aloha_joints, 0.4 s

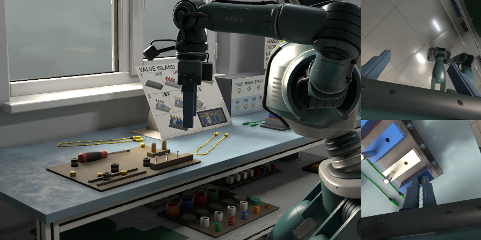R joints 84 135 -93 89 -86 83 105, 34 -693 84, 0 0 -100, -47 88 0, 8. L joints -5 116 20 114 119 -92 30, 348 370 259, 0 0 -100, 0 -100 0, 110. Torso joints 300. Base. Camera 287 1441 475, 7 -98 -21, -100 -8 1
[-0.081, 2.019, 0.357, 1.987, 2.084, -1.614, 0.528, 1.00, 1.463, 2.359, -1.619, 1.548, -1.495, 1.449, 1.835, 0.07, 0.300, 0.000, 0.000, 0.000]

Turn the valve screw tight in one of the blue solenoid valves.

[-0.080, 2.022, 0.359, 1.983, 2.088, -1.617, 0.527, 1.00, 1.481, 2.360, -1.614, 1.546, -1.506, 1.463, 1.064, 0.21, 0.299, 0.000, 0.000, 0.000]
